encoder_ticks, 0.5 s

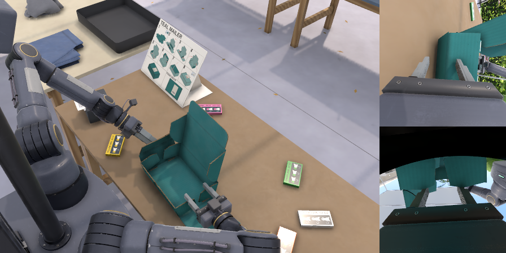R joints 45 69 18 99 45 63 21, 409 -109 85, 8 100 -4, -100 8 1, 67. L joints 69 58 45 118 10 13 -47, 430 186 78, 42 -71 -57, -6 -64 76, 62. Torso joints 573. Base. Camera -48 -623 1098, 45 54 -71, 77 -64 0
2565,2834,2250,3173,2557,2764,2288,67,2829,2706,2560,3396,2162,2195,1510,62,573,0,0,2048

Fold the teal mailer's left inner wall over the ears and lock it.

2567,2840,2246,3172,2556,2747,2279,45,2621,2691,2509,3501,2210,1920,1556,62,572,0,0,2048
